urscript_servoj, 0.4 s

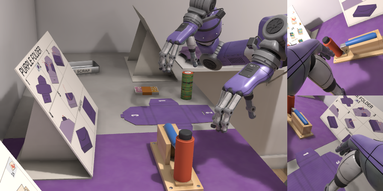R joints 34 68 47 132 87 -102 28, 380 -353 163, 1 10 -99, 100 6 1, 96, tips 15 -12 123, 21 106 124, 4 106 125, -13 107 122. L joints 137 24 -83 119 67 -98 92, 485 -11 133, 0 0 -100, -100 0 0, 96, tips 15 12 123, 21 -106 124, 4 -106 125, -13 -107 122. Torso joints 267. Base. Camera 1101 546 481, -51 -79 -35, -84 53 3
servoj([0.5913, 1.1919, 0.8285, 2.3117, 1.5239, -1.7817, 0.4950]) # right
rq_move(0) # right
set_thumb([0.015, -0.012, 0.123]) # right
set_index([0.021, 0.106, 0.124]) # right
set_middle([0.004, 0.106, 0.125]) # right
set_ring([-0.013, 0.107, 0.122]) # right
servoj([2.3946, 0.4139, -1.4438, 2.0755, 1.1767, -1.7124, 1.6070]) # left
rq_move(0) # left
set_thumb([0.015, 0.012, 0.123]) # left
set_index([0.021, -0.106, 0.124]) # left
set_middle([0.004, -0.106, 0.125]) # left
set_ring([-0.013, -0.107, 0.122]) # left
set_torso([0.267])
set_base([0.000, 0.000, 0.0000])

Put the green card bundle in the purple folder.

servoj([0.9046, 1.2289, 0.4435, 2.2165, 1.4692, -1.7163, 0.5302]) # right
